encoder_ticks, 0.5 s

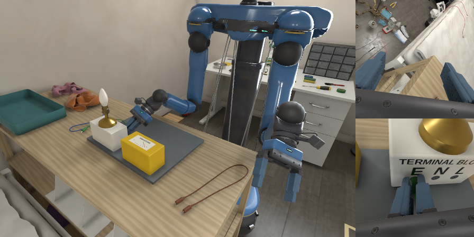R joints 5 -3 127 -13 -69 168, 554 -302 61, 78 -27 -56, -8 -94 34, 12. L joints 15 22 120 5 -90 -150, 635 346 173, 78 13 -62, 47 -77 44, 94. Torso joints 522. Base. Camera 1088 354 590, -72 -49 -49, -58 82 2
2103,2011,3494,1904,1259,3964,12,2220,2299,3414,2100,1019,344,94,522,0,0,2048

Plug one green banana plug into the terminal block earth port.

2103,2010,3495,1905,1258,3963,26,2220,2298,3415,2100,1019,344,94,522,0,0,2048
